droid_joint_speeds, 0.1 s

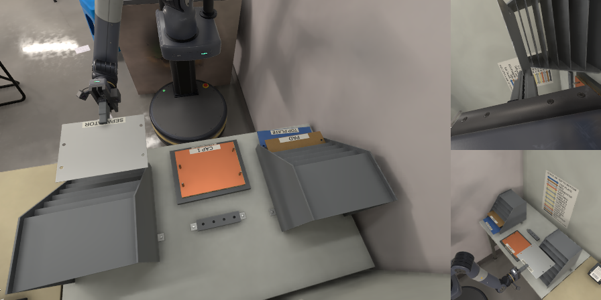R joints 43 54 93 -47 -67 113, 605 -297 219, 100 0 1, 1 0 -100, 1. Torso joints 524. Base. Camera 1041 -71 798, -42 17 -89, 22 97 8

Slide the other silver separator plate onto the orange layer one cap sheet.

[-0.47, -0.15, 0.42, 0.55, -0.05, -0.38, 1.00, 0.000, 0.000, 0.000, 0.00]
